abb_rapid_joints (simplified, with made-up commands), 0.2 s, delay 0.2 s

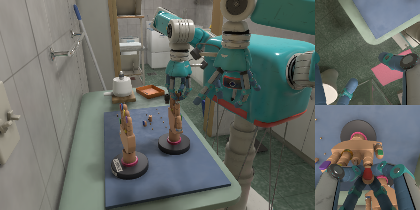R joints 117 18 -83 75 114 -86 48, 414 71 235, 3 -1 -100, 85 53 2, 10, tips 0 -14 122, 15 0 122, 0 10 122, -9 0 122. L joints 109 81 -77 108 -62 100 -35, 398 302 309, 0 0 -100, 2 -100 0, 47, tips 0 30 123, 95 0 110, 0 -30 123, -95 0 110. Torso joints 390. Base. Camera 767 699 526, -37 -83 -41, -91 41 -1
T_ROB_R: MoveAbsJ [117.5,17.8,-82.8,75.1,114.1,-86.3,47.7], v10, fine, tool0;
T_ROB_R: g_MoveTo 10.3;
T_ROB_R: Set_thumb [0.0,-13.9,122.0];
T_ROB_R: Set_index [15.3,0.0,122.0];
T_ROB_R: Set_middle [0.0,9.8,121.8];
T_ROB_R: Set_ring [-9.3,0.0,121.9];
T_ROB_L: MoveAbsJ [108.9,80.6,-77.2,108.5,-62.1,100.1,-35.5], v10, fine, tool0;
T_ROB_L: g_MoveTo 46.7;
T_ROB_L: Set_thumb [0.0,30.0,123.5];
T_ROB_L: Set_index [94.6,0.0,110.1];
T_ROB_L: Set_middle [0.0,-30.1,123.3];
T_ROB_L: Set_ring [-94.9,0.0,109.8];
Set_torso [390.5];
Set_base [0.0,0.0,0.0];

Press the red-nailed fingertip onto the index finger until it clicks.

T_ROB_R: MoveAbsJ [116.1,17.5,-83.3,75.6,113.1,-85.1,48.0], v40, fine, tool0;
T_ROB_R: g_MoveTo 0.0;
T_ROB_R: Set_thumb [-1.0,1.1,113.0];
T_ROB_R: Set_index [-5.8,-3.0,109.9];
T_ROB_R: Set_middle [-2.0,-10.2,108.8];
T_ROB_R: Set_ring [6.7,-2.0,111.9];
T_ROB_L: MoveAbsJ [108.9,80.5,-77.2,108.4,-62.1,100.1,-35.6], v10, fine, tool0;
T_ROB_L: g_MoveTo 46.8;
T_ROB_L: Set_thumb [0.0,30.1,123.5];
T_ROB_L: Set_index [96.4,0.0,108.2];
T_ROB_L: Set_middle [0.0,-30.2,123.2];
T_ROB_L: Set_ring [-96.1,0.0,109.0];
Set_base [-0.2,0.0,0.0];
